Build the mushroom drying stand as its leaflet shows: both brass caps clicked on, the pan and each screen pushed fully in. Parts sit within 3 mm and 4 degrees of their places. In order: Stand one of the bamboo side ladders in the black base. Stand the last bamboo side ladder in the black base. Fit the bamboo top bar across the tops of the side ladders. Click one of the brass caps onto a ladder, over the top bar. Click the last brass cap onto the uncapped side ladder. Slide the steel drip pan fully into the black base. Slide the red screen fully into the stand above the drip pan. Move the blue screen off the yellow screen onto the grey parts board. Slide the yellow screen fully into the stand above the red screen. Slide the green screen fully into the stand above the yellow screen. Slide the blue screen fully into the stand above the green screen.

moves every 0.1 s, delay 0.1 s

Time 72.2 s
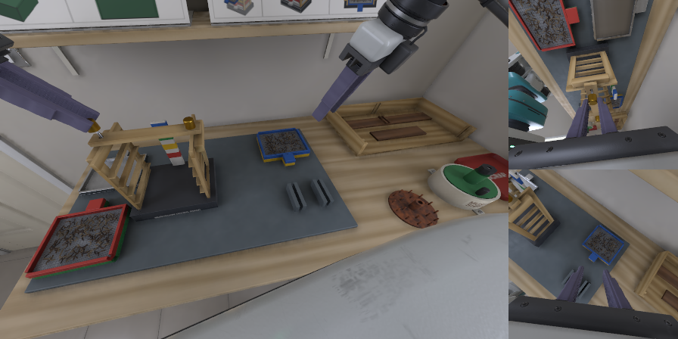C549 R542554339478594526576500565046e618526296 L424547320561579512482500598021e381505238

L500505501
L500505500
L500505500
L499506500
L499506500
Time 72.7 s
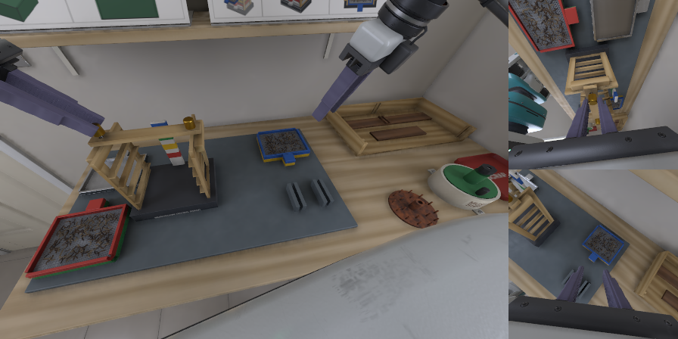C549 R542554339478594526576500565046e618526296 L424550320561579512481500598021e381506238

L499505499
L499505499
L499506500
L500509500499501501500
L499511500
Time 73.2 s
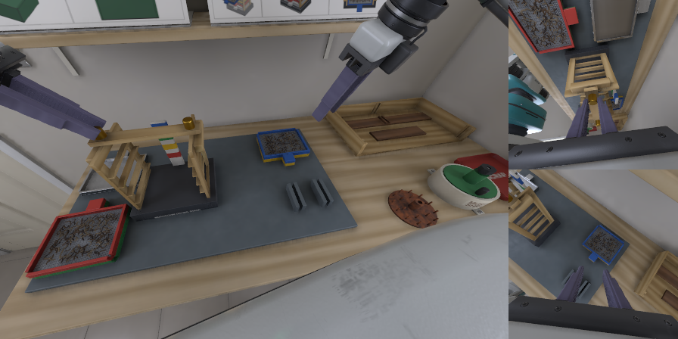C549 R541554339478594526576500565046e617526296 L424552320561578512482499598021e380507238

L499513500
L499515500
L498516500
L497517500
L498517500
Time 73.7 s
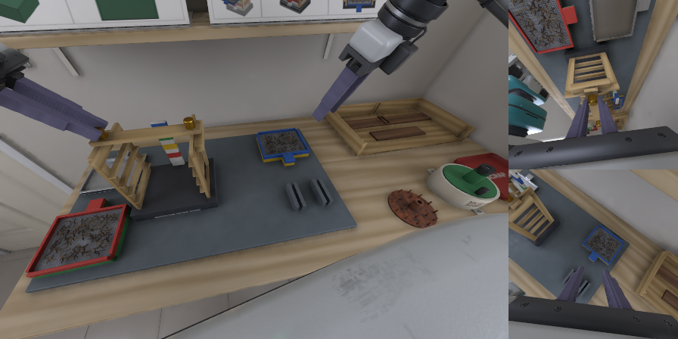C549 R541554339478594526576500565046e617526296 L424553321562578512482499598021e380508238

hold
hold
hold
L497510500
L497507500498499502525
L499506500
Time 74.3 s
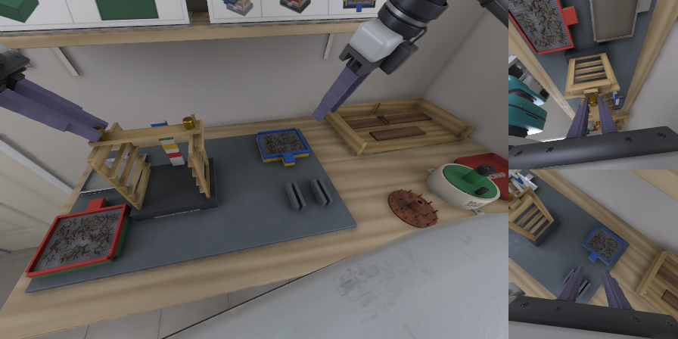C549 R542554339478594526576500565046e617526296 L424553320562578512482499598021e380508238

hold
hold
hold
hold
hold
hold
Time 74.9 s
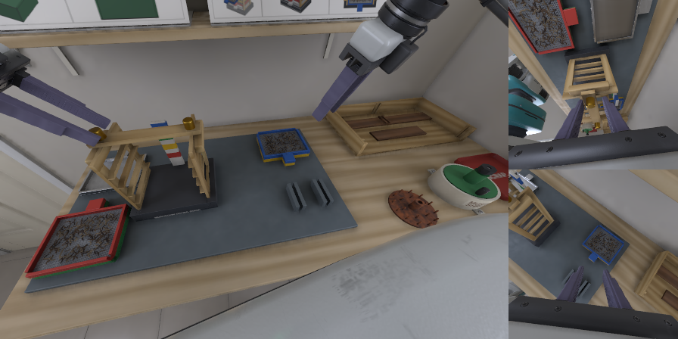C549 R542553339478594526576500565046e617526296 L424553320561578512481500598045e380507238

L493498498499498501500e501494496
L484495497499494502517
L470501494500484503500
L459515491499475504500
L458532492498468504500
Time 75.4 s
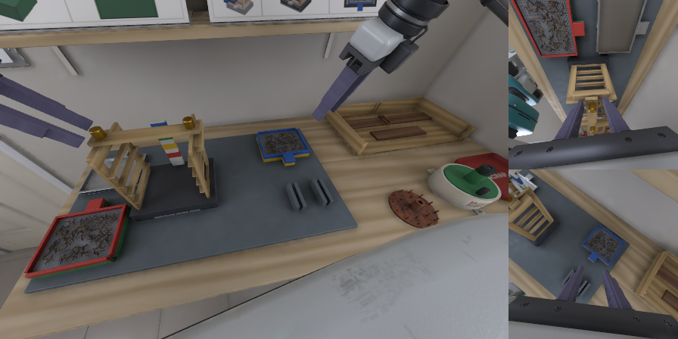C549 R542553339478594526576500565046e617525296 L412555318553581524459500591056e376507227

L465545498498462504500e485517461
L474548511497460504500e490518479
L479546525496460504500e497512505
L480541537495459503500e505501527
L480534543494459502500e511497542
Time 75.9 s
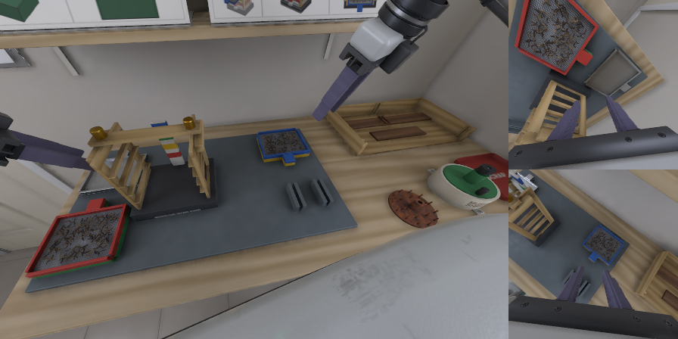C549 R542553339478594526576500565046e618525296 L397579327520586546408500539062e373513222

L478530548494461502500
L477527550495463501500e525499560
L480521547497472501500e524511554
L485517541498482500500
L490513529499491500500
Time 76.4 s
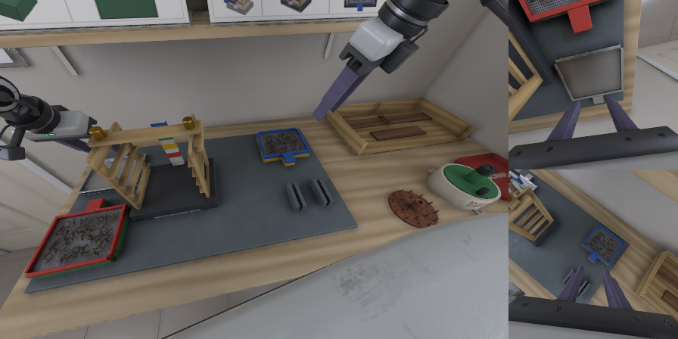C549 R542553339478594526576500565046e617525296 L386593351493591542401500483062e384517250

L495508518
L498503509
hold
hold
hold
hold
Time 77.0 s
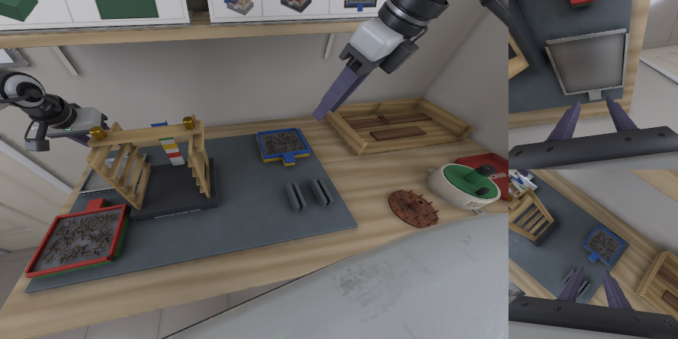C549 R542553339478594526576500565046e618525296 L385595356492591542402500481062e387519255

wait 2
L497510504
L495519509
L495523511
L495522510
L496518507
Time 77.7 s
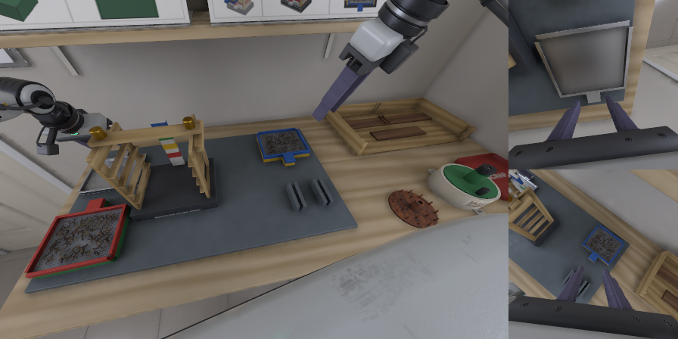C549 R542553339478594526576500565046e618525296 L383603360492591541402500481062e390526259

L498512505501499500460
L499506504501499500460
L500503502500500500460
hold
L500500500500500500460
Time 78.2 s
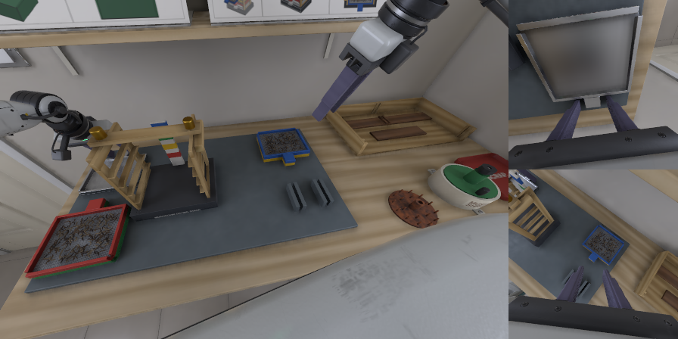C549 R542553339478594526576500565046e618525296 L382608362492590542402500480048e391528261

L500500500500500500463
hold
hold
hold
L501489497500502500500
L504478492500505500500
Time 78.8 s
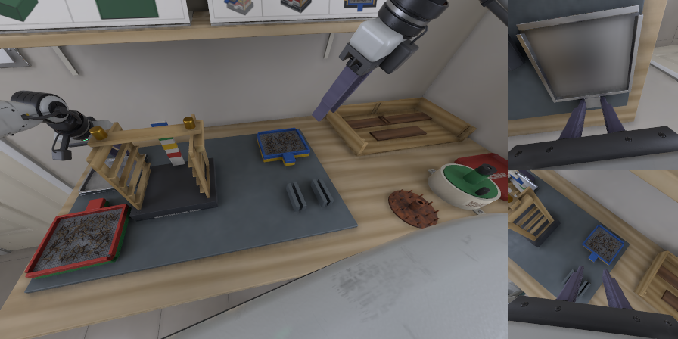C549 R542553339478594526576500565046e618526296 L382608362492591542402500481036e391527260

L512475477500512500500
L522478460500520500500
L528482449499528500500e470486451
L531486443499534499500e473494450
L532489440498538499500e477503452
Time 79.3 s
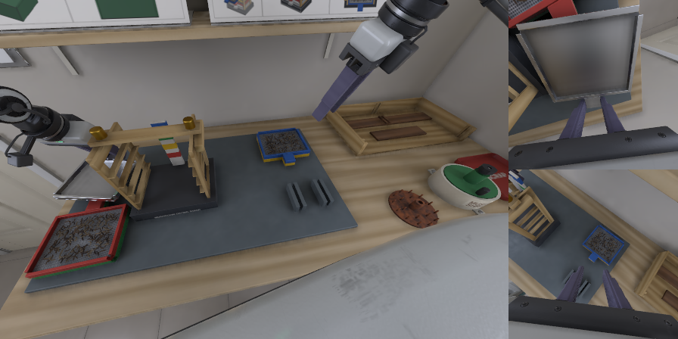C549 R542553339478594526576500565046e618526296 L392596343506590543401499516036e377520239

L533491439498540500500e482507456
L532493438499542500500e487506461
L531494436499543499500
L529494436498543499500
L527496435498543500500
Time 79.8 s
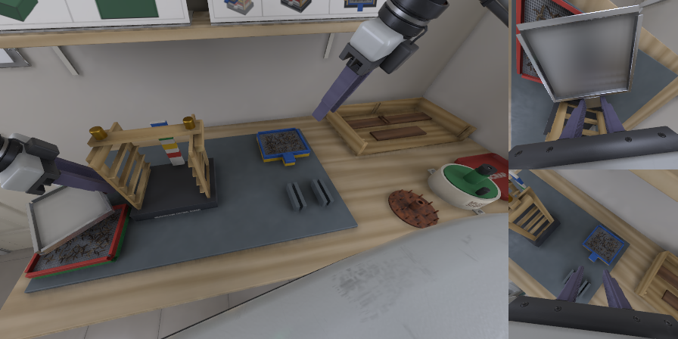C549 R542553339478594526576500565046e618526296 L409592309534590527441498580036e369524217

L526496436499543500500
L525496436499543500500e499502486
L525497436498543500500e499501489
L525498439498543500500e500499496
L529499444499544500500
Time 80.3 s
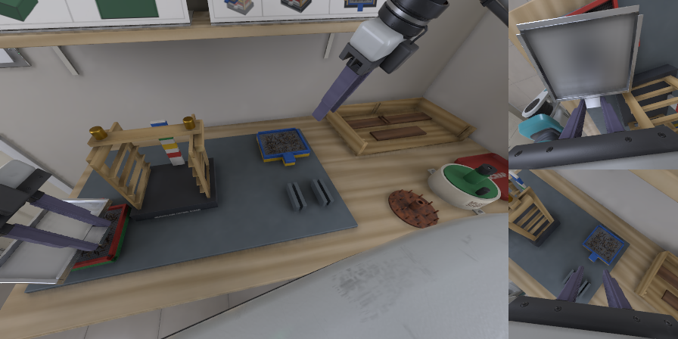C549 R542553339478594526576500565046e618526296 L423590275542591494517499599036e368526208

L533500451499544500500
L539502462499543500500
L543504476499542500500e512484557
L544507494499539500500
L542510509500534500500
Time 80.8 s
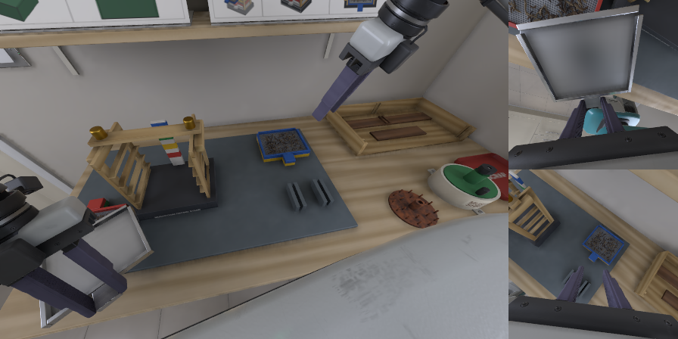C549 R542553339478594526576500565046e618525296 L443591254523591465584500555036e374520233

L533512516500525499500
L521512518501516499500
L509511518501509500500
L503510515501505500500
L501506508
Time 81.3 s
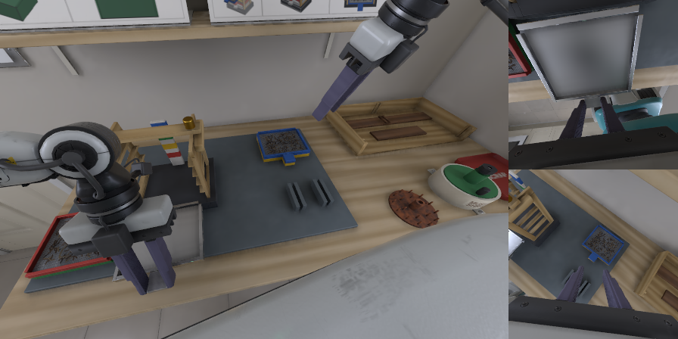C549 R542553339478594526576500565046e617525296 L456597262509590458598500521036e386522255

L500502503501501500500
hold
hold
hold
L498499510501499500500
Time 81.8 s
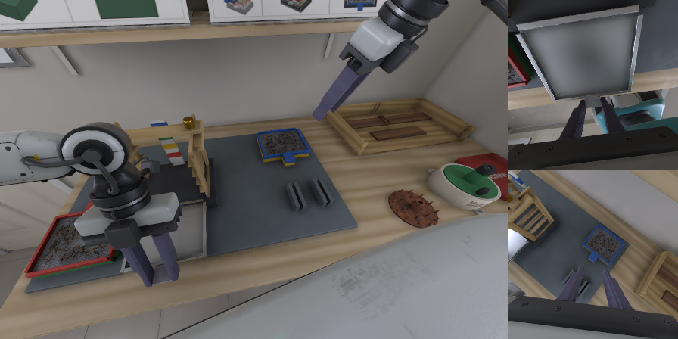C549 R542553339478594526576500565046e618525296 L456599264508591458598500519036e387522255

L496499521
L495499527e506498507
L494500529e508499509
L494501528e508502509
L495501525e508500508
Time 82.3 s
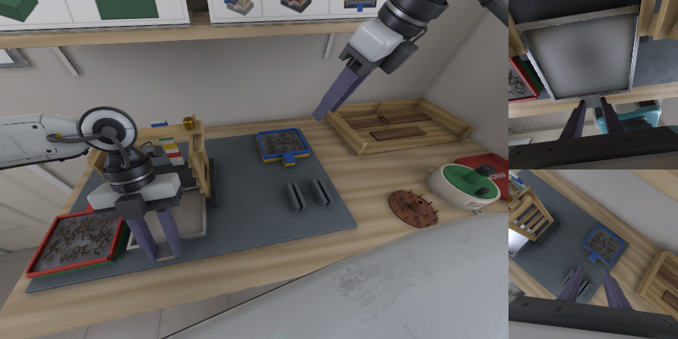C549 R542554339478594526576500565046e618526296 L453599277509591458598500520036e390523259

L496501520
L497501515
L498501510
L498500508
hold
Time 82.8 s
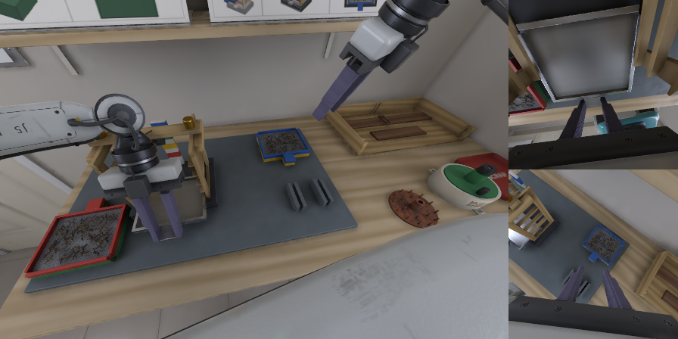C549 R542553339478594526576500565046e618525296 L452599285508591459598500520036e393523262

hold
hold
L500500501
hold
hold
hold
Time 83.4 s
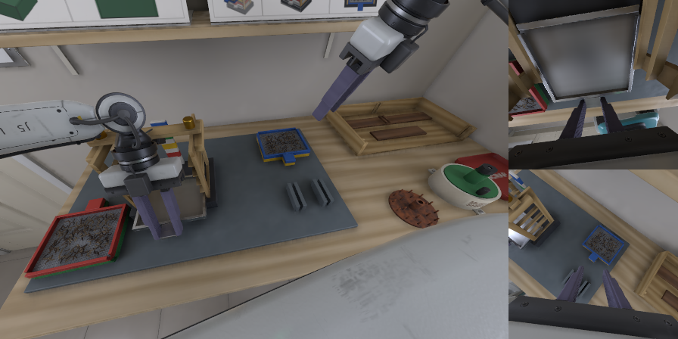C549 R542553339478594526576500565046e617525296 L451599286508591459598500520036e393523262

L500500500500500500527
hold
hold
hold
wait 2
L499500503504500501500
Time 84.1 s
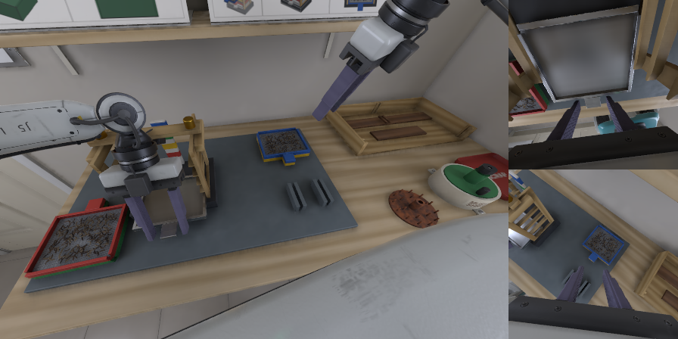C549 R542553339478594526576500565046e617525296 L451599286508591459598500520063e393523262

L498501510511500502500
L497501515516500503500
L497501517519500504500
L496501519520500504500
L496501520520500504500
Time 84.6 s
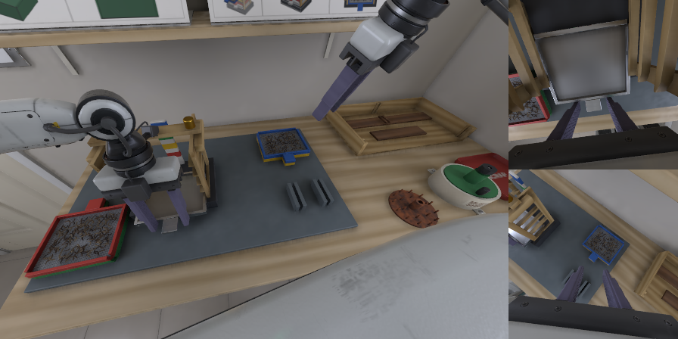C549 R542553339478594526576500565046e617525296 L450600293503599487598500520063e389519257

L496500520520500504500
L496500519520500504500e496490492
L497499517518500504500
L498499513514500503500
L498499509509500502500
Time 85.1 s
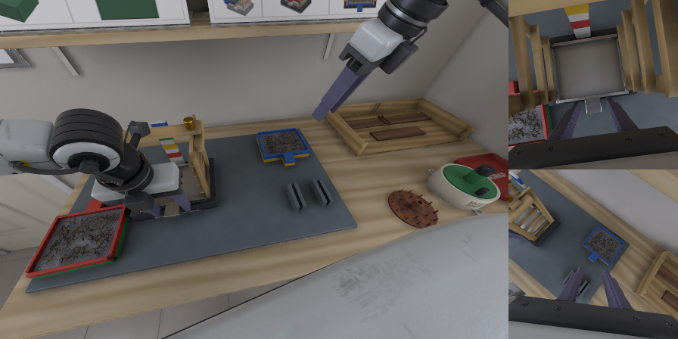C549 R542554339478594526576500565046e618526296 L448600303495597522598500520063e387515254

hold
L500500501501500500500
hold
hold
hold
L498496496
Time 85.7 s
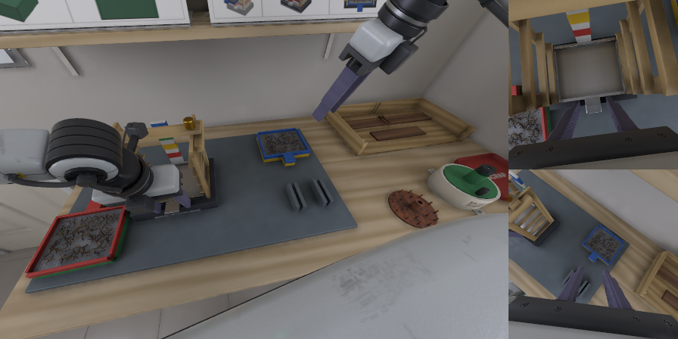C549 R542554339478594526576500565046e618526296 L448600304495597526598500520063e387515253

L495492493
L492491492
L489492492
L484492490
L477492487
